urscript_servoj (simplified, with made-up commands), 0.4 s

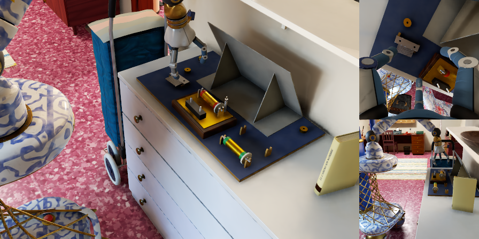R joints -43 46 -28 91 32 39 69, 577 230 112, 18 8 -98, 37 -93 -1, 100, tips 0 -58 147, 50 28 147, -50 29 147. Torso joints 445. Base. Camera 292 -791 801, 20 73 -66, 97 -24 3
servoj([-0.7482, 0.8071, -0.4865, 1.5802, 0.5660, 0.6835, 1.2023])
rq_move(76)
set_thumb([0.000, -0.058, 0.147])
set_index([0.050, 0.028, 0.147])
set_middle([-0.050, 0.029, 0.147])
set_torso([0.445])
set_base([0.000, 0.000, 0.0000])

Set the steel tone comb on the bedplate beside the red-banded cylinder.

servoj([-0.7080, 0.8964, -0.3727, 1.4721, 0.4845, 0.6455, 0.8146])
rq_move(75)
